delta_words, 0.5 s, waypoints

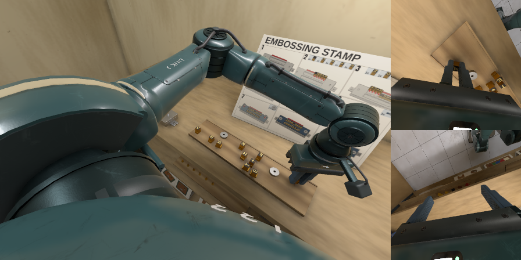R 438 185 -236, 0 100 0, -65 0 76, 110. L 277 410 202, 0 100 0, -99 0 12, 14. Base. Head 49 47. Camera 442, 0 73 68, 100 0 0

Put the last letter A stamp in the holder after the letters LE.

L up 22 close 14 B500500500
